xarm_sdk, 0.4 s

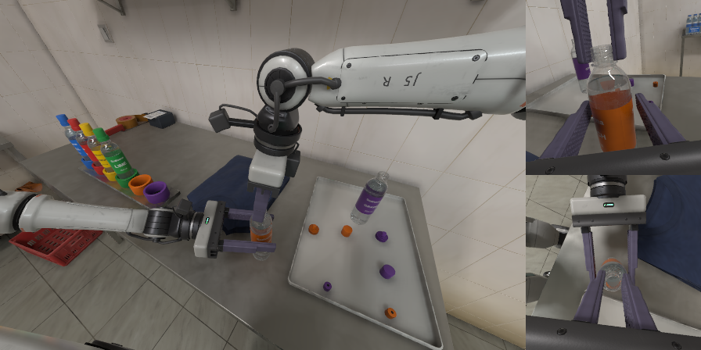R 388 84 197, 0 14 -99, 100 5 0, 26. L 393 62 110, 24 -96 -17, -97 -25 0, 70. Base. Head 14 40. Camera 153 20 501, 74 18 -64, 24 -97 0
right.set_servo_cartesian([388.3, 83.9, 196.8, 179.8, -8.3, 93.1])
right.set_gripper_position(174)
left.set_servo_cartesian([393.3, 61.7, 109.9, 179.7, -80.4, -75.3])
left.set_gripper_position(467)
base.move(0.0, 0.0, 0.0)
head.move(13.7, 40.1)

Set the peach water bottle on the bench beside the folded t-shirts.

right.set_servo_cartesian([388.3, 83.8, 197.2, 179.8, -8.2, 93.1])
right.set_gripper_position(141)
left.set_servo_cartesian([394.3, 57.8, 109.9, 179.9, -80.4, -75.3])
base.move(-0.1, 0.0, 0.0)
head.move(13.9, 40.1)
